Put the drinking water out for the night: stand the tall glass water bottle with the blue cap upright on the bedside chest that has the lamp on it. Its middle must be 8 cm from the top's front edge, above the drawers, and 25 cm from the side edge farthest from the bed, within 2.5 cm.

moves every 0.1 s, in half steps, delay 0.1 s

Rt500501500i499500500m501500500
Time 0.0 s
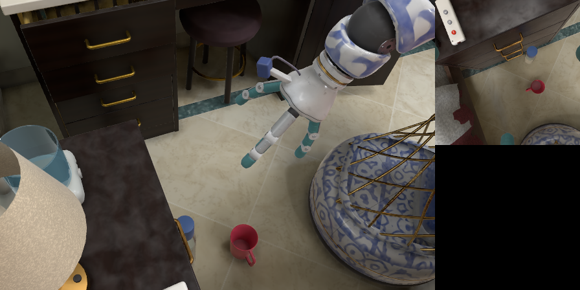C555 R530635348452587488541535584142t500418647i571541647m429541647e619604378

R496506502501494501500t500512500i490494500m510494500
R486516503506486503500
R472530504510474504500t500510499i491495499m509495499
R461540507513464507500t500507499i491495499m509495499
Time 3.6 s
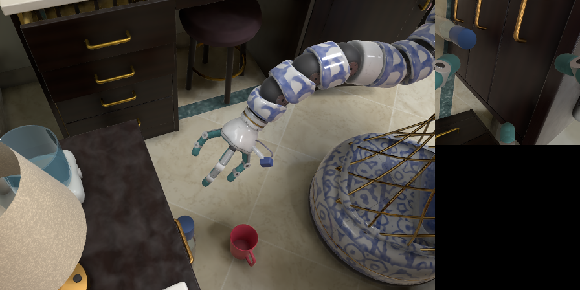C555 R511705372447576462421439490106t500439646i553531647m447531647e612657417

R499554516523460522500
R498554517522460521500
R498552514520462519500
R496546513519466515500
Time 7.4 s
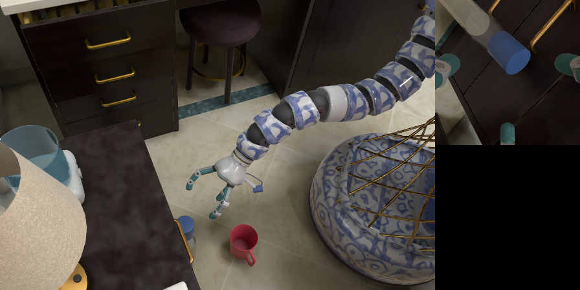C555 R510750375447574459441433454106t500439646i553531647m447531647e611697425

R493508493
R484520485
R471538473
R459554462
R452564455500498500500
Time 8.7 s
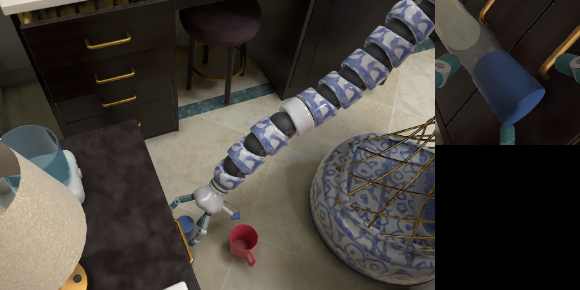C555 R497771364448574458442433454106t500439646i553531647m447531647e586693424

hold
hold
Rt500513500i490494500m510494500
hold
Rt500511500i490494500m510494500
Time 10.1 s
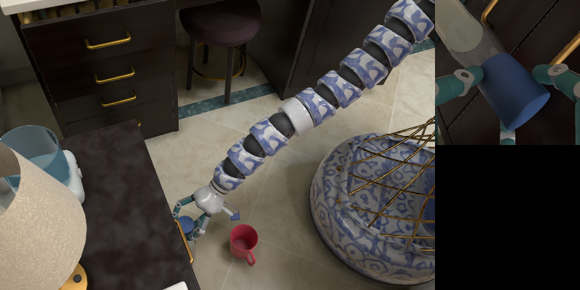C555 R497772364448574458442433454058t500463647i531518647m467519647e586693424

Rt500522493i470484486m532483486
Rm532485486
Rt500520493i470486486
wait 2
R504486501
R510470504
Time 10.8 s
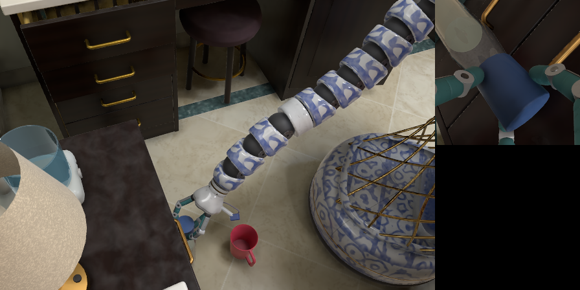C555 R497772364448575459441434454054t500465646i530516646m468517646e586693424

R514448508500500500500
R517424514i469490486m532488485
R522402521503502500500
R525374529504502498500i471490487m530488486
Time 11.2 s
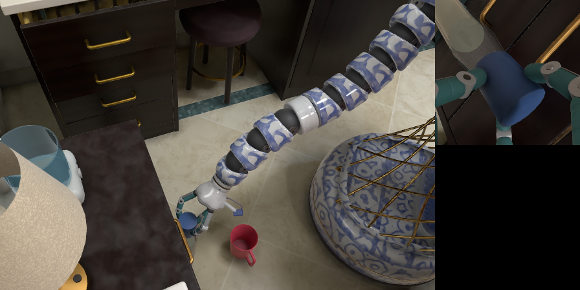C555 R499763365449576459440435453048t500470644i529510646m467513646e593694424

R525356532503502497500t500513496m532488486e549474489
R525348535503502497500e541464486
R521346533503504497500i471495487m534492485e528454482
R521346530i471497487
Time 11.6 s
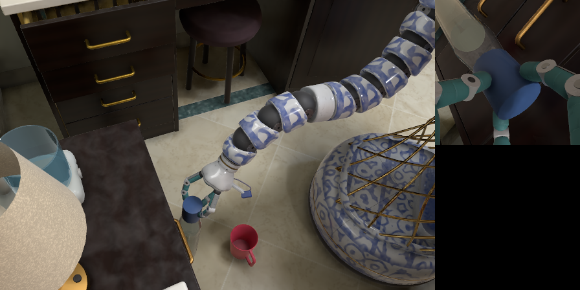C555 R503741370451578461438437452045t500473643i529506645m467510646e600690422

R521346528501504499500t500509497i470498487m534493485
R520344522
R520344519i470498487m534494485
R519344515500502503500i469499487
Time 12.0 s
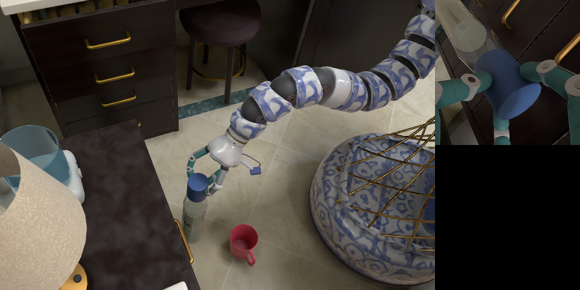C555 R506719375451579463437439453044t500473643i529506645m467510646e602682419

R517342511500504503500
R517344508t500508497m534495486
R514342505
R514346502500502500500t500507498i468499486
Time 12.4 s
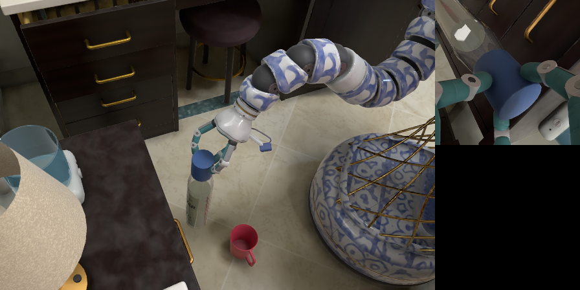C555 R509695377450579464436439454044t500474643i529507645m467510646e600671415

R511342500
R510344495499504501500
R508354494t500506498m535495485
R507368493m535496485e479416464
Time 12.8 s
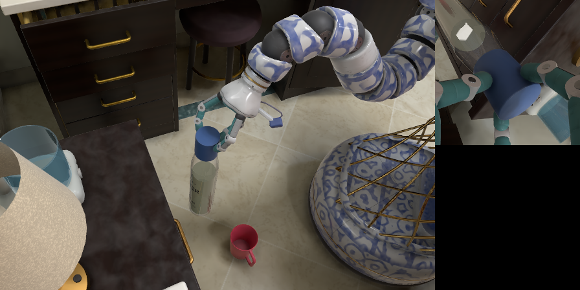C555 R510673376450579465435439455044t500474643i529507645m467510646e596658411

R503376491500502503500i468499486e495406446
R502372489t500505498e505382428
R502366486501502501500i468500486e515366423
R497354483
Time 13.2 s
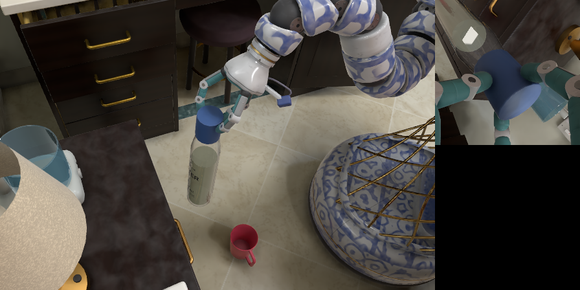C555 R510654375449579465435439456044t500474643i529507645m467511646e595642401

R494348480499504501500t500504499e504342449
R488344475i468501486m536496485e491356475
R484346471500504503500e477360492
R476352464t500503499e462378511
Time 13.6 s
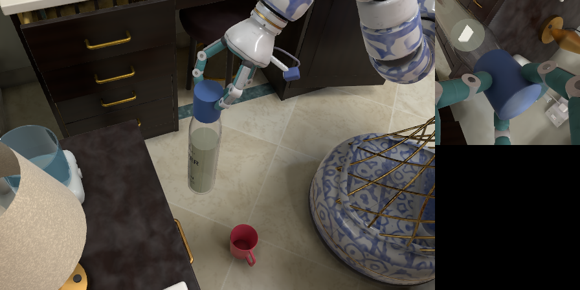C555 R508631371449579466434439457045t500474643i529507645m467511647e593618395

R468356461499502504500e447386530
R462370459499502504500m536497484e431402542
R456388456e418410549
R452404455t500502500i467501486
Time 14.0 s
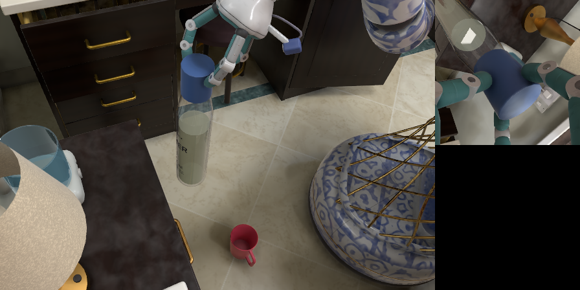C555 R502611364448579468433439457045t500474643i529508645m467511646e583601400

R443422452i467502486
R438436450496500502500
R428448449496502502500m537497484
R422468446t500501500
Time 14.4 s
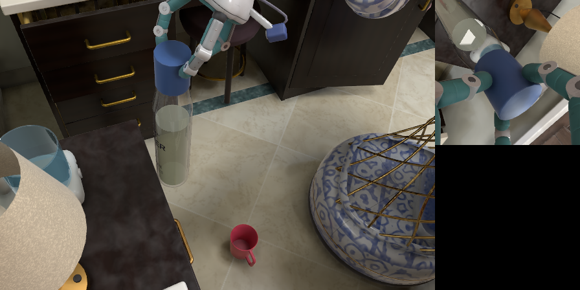C555 R492601356448579469433439458045t500474644i529508645m467511647e568589407

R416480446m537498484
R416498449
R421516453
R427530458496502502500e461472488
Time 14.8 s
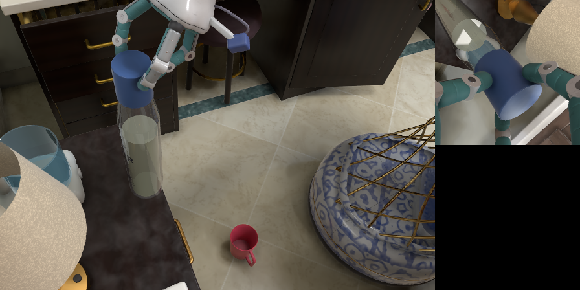C555 R478601347448579469433439458045t500474644i529508645m467512647e557578408

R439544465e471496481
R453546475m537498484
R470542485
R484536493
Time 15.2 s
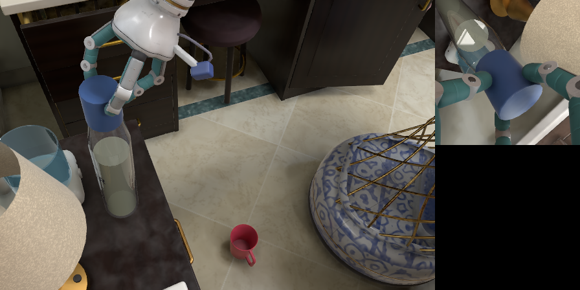C555 R469609342448580469432439459045t500474644i529508646m467512647e553576405

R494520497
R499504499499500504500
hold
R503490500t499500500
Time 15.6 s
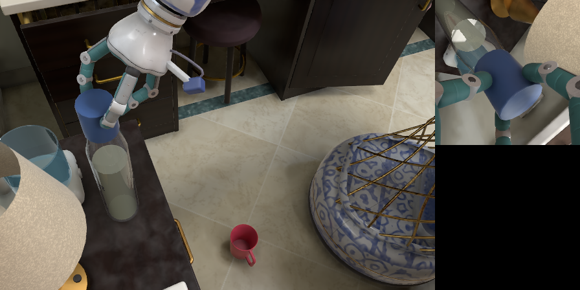C555 R468613342448579469432439459045t500474644i529508646m467512647e553579405

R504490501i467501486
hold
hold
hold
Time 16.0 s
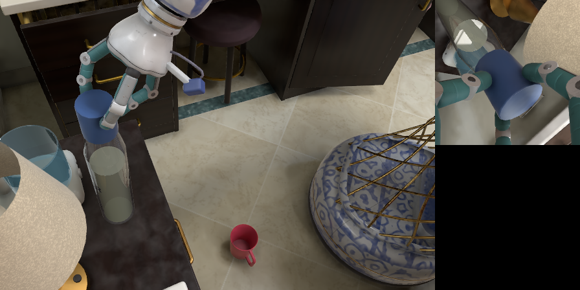C555 R468613342447579468432439459045t500473644i529508646m467512647e553580404

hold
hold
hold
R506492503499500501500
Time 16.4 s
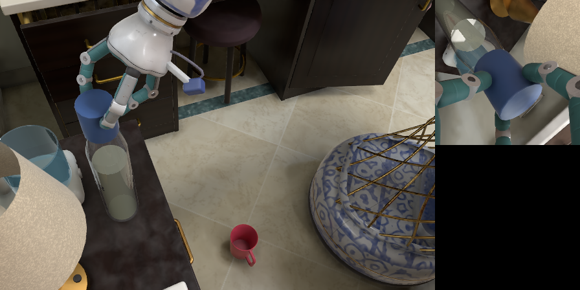C555 R468613342447579468432439459045t500473644i529508646m467512647e553579405

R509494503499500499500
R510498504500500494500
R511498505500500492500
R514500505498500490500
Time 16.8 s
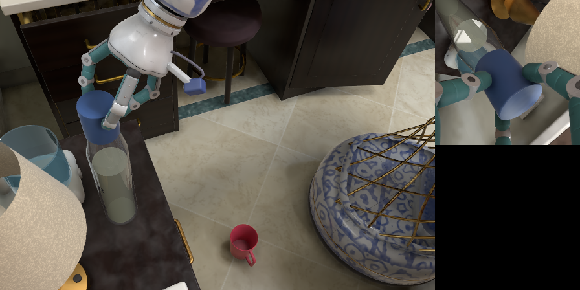C555 R468614342450580468431441459045t500473644i529508646m467512647e552578405

R514502505500500492500
R510506504
R507506504500500497500
R504506504
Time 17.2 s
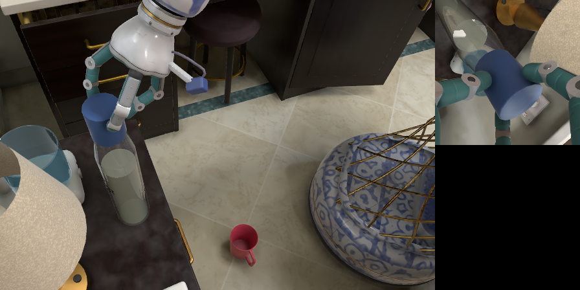C555 R470616342453582468428444459045t500473644i529508646m467512647e552578405

R504506504
R503506503
R504506501
R503506503t500511495i472492487m531489486
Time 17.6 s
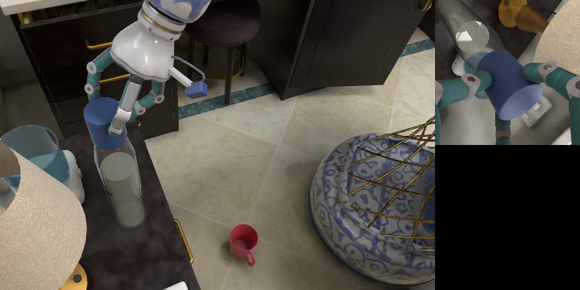C555 R470618342453583468428444459045t500473644i529509646m468513647e552580405

R503510503
R503492503t500508496
Rt500506498i471493487
Rm531489486
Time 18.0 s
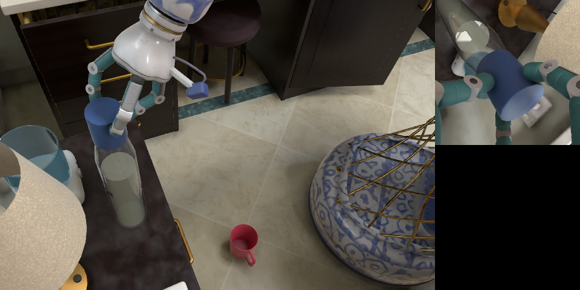C555 R470618343453582468428443460044t500475643i530508645m468512646e552580406

R503492500t500507497m531490486
Rt500508497m531491486
Ri471495488
R501500501500500500500t500506497i476493490m524490490
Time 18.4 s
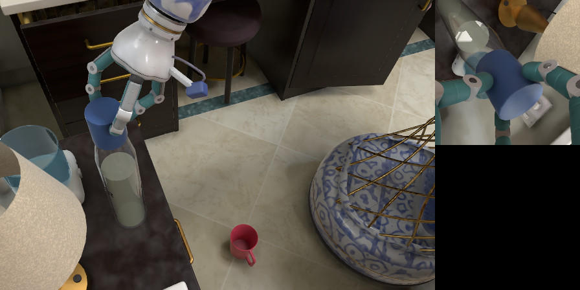C555 R470618342453583468428444460044t500475643i530507645m468511646e552580405

Rt500502499i490498497m510497497
R501502501t500499500i501500500m499501500
Rt500497500i502502500m498502500
R503504500t500495500i504503500m496502500
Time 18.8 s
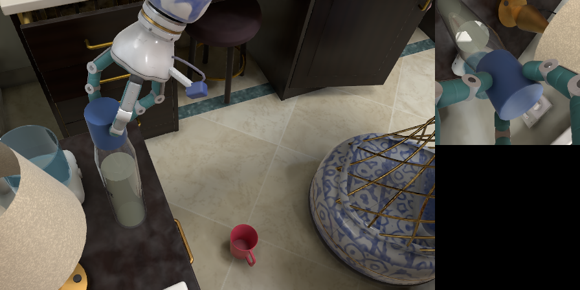C555 R470618342453582468428444460048t500473643i532508646m466512646e552579405

R501502501t500481502i513512500m488510500
R501498501t500470503i525520499m480516500
R501490501t500473502i523523499m483516500
R503482500t500482501i512513500
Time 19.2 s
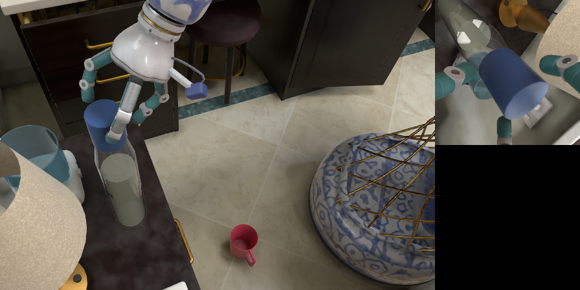C555 R470618343453583468428444460098t500445646i553526646m449526647e552580406

R507470501i502505501
R510458504i498500501
R517446511499500501500m499501500
R527438518496500504500t500499500
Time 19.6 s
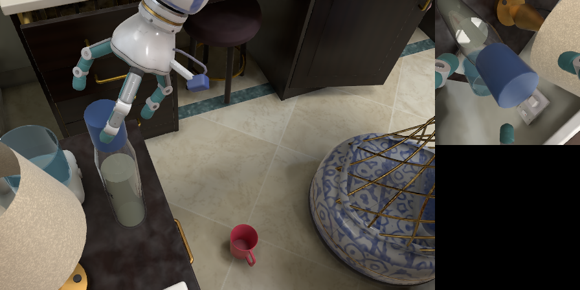C555 R471613343453582468428443460110t500438646i555531647m446531647e552576406

R540438527496500507500m500501500
R552440532495500509500
R559446539495500509500e535528533
R565458545495500509500e542534531
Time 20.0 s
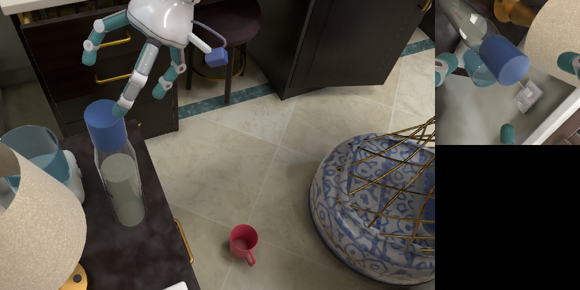C555 R477603347449579466431439461110t500437646i555531647m446531647e556582408

R564468546495500506500e545532528
R556474536495500506500e540526521
R540486527e532516516
R523490516
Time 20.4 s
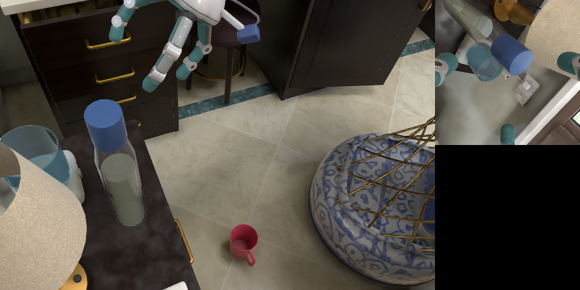C555 R486599353447576463433436463110t500437646i555531647m446531647e563586412

hold
hold
hold
R503498500
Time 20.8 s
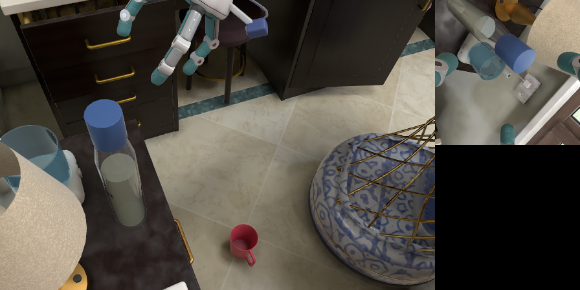C555 R487599354447576464433436463110t500437646i555531647m446531647e564586413

hold
hold
hold
R503498500
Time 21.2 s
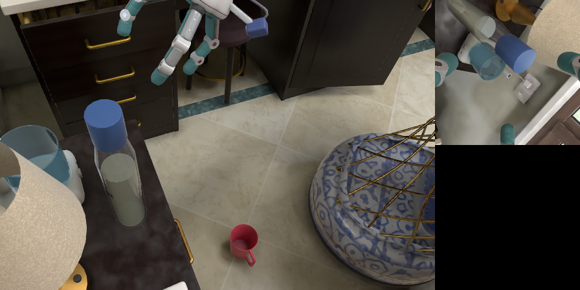C555 R487599354447576464433436463110t500437646i555531647m446531647e564586413

hold
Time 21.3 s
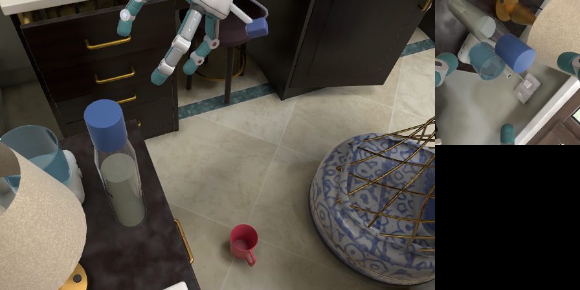C555 R487599354447576464433436463110t500437646i555531647m446531647e564586413

hold
R503498500
done
